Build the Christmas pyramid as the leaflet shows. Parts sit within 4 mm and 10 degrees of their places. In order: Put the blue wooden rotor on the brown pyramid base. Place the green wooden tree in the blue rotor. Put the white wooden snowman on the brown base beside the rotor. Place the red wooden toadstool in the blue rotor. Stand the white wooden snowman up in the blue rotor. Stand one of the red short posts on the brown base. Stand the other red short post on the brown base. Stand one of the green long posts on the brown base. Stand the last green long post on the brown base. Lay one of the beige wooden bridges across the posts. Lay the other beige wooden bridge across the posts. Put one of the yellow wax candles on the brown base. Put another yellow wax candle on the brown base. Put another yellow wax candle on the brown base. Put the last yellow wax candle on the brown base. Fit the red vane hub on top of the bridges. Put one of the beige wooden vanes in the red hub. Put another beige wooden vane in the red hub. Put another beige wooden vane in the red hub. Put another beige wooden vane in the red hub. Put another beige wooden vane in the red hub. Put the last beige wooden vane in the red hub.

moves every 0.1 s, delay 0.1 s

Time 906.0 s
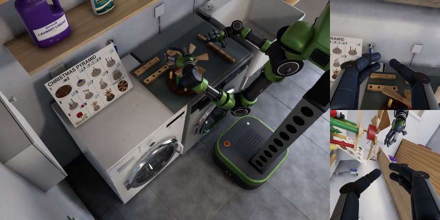C559 R565787545426465442550414488017t500483645i512516647m488516646e686797526 L509756490432518571572500569017t500518645i512483647m488484647e603798437

R528493524
R517496514
R509497507
hold
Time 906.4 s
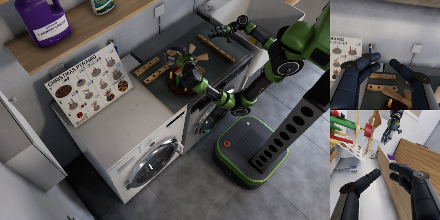C559 R573785553426465442550415488017t500483645i512516647m488516646e689798527 L509756490432518571572500569017t500518645i512483647m488484647e603798437

hold
hold
L493499496
L483499492
L468500485
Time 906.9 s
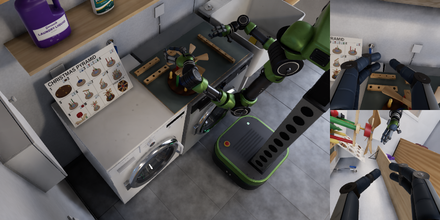C559 R574785553427465442551415488017t500483645i512516647m488516646e689798527 L508756490432518571572500569017t500518645i512483647m488484647e603798437

L454500480
L442499474
L435499472
L435499471
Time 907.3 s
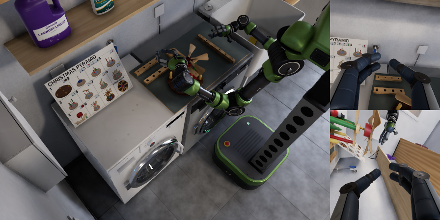C559 R574785553427465442551415488017t500483645i512516647m488516646e689798527 L496756485432518571572499569017t500518645i512483647m488484647e593794435

L441499474
L453498479
L466498484
L481498490
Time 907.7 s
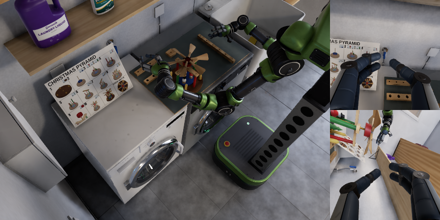C559 R573785553427465442551415488017t500483645i512516647m488516646e689798527 L477757476433518572573499569017t500518645i512483647m488484647e578787432

L491498495
hold
hold
hold
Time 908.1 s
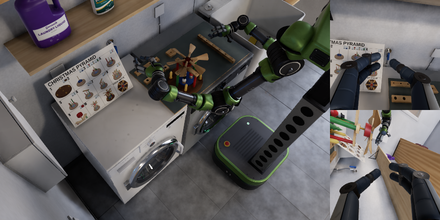C559 R574785553427465442551415488017t500483645i512516647m488516646e689798527 L472756474432518571572500569017t500518645i512483647m488484647e574785430

hold
hold
hold
hold
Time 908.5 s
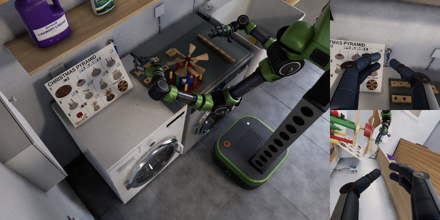C559 R574785553427465442551415488017t500483645i512516647m488516646e689798527 L472756474432518571572500569017t500518645i512483647m488484647e574785430

hold
hold
hold
hold
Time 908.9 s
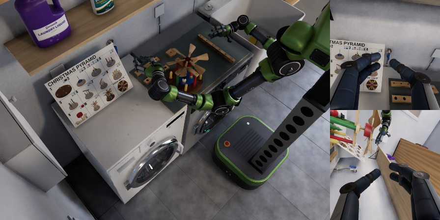C559 R574785553427465442551415488017t500483645i512516647m488516646e689798527 L472756474432518571572500569017t500518645i512483647m488484647e574785430

done
